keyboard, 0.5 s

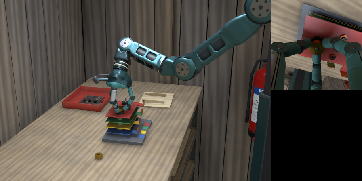R -67 574 1384, 0 100 0, 43 1 90, 24, tips 0 -20 151, 18 10 151, -17 10 152. Base. Camera 1555, 0 34 94, 100 0 0

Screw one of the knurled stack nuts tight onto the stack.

> d1 s1 e53 x15 thumb 0 5 -3 index -7 -4 -5 middle 6 -4 -5
